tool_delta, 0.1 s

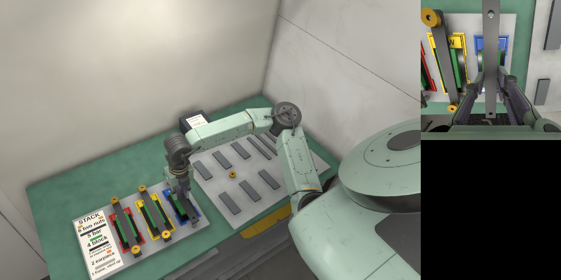R -70 937 607, 0 100 0, 86 0 50, 26. Base. Camera 1021, 3 73 68, 100 -4 0

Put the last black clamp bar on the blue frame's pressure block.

R500500509500500500497 B500500500
